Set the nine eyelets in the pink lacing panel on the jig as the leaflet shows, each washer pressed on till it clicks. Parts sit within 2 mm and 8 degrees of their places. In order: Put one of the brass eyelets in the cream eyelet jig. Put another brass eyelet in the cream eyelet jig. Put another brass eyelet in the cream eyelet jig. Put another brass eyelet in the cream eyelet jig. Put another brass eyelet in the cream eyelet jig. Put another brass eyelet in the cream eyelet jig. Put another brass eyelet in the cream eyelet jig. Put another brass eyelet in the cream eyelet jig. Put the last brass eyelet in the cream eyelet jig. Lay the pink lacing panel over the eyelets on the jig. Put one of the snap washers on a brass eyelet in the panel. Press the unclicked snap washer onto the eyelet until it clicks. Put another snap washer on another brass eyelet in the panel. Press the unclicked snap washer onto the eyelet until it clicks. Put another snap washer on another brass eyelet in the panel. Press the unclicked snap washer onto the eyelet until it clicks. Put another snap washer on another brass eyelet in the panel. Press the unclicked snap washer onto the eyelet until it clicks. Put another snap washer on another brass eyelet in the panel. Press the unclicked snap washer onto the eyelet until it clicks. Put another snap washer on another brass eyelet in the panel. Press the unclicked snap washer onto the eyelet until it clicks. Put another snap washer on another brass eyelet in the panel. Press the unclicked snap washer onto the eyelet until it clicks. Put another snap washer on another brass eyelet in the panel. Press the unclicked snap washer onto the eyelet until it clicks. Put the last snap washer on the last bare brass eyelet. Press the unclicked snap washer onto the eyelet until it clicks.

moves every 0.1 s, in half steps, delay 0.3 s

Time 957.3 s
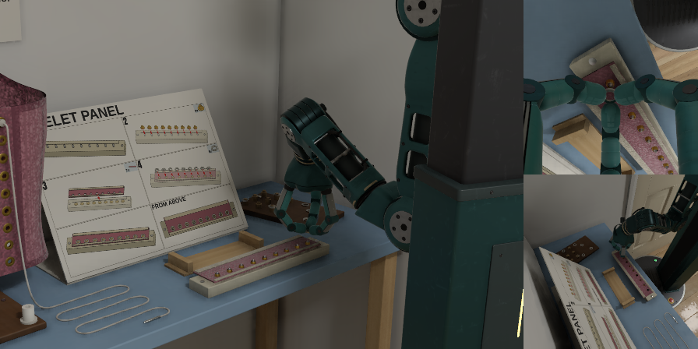C519 R524659626500600500470500405010t500486637i511507637m489506636e563631570

Ri494495495m504497497
R498502500t500506496i493494494m506496496
R498512498t500509493i489492490m510493492
R498522498t500512491i486490487m513492489
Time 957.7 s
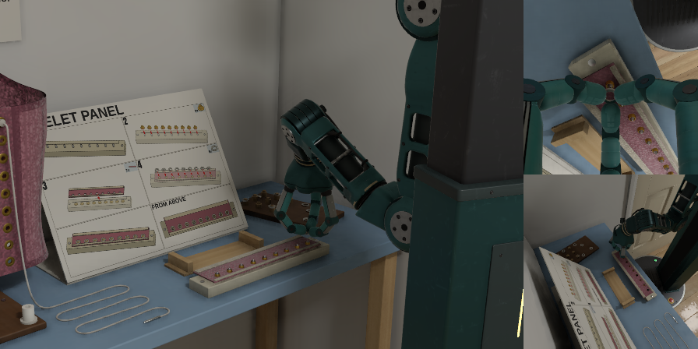C519 R524659626500600500470500405010t500486637i511507637m489506636e563631570

R498524498i485490487m513491489
R500518500t500509493i489492490m510493492
R500510500t500503498i496497497m504498498
Rt500499500i501500500m499500500
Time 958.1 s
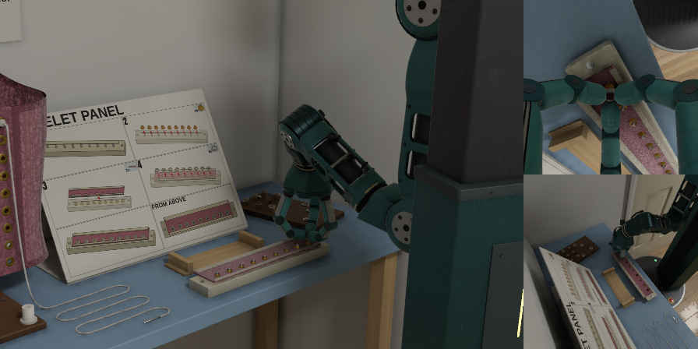C519 R523663625500600500470500405010t500486637i511507637m489506636e564631569

Rt500498500i501501500m499501500
Rt500497500i502501500m498501500
Rt500498500i503502500m498501500
Ri502501500
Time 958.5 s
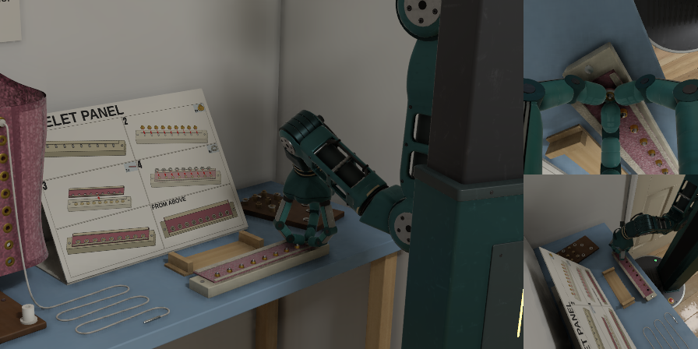C519 R523664625500600500470500405011t500485637i512507637m489507636e564631569

R500496502t500501500
R500492502t500504500i497498500m503499500
R500492502t500503499i497498498m503498499
Rt500507496i490494494m509495494
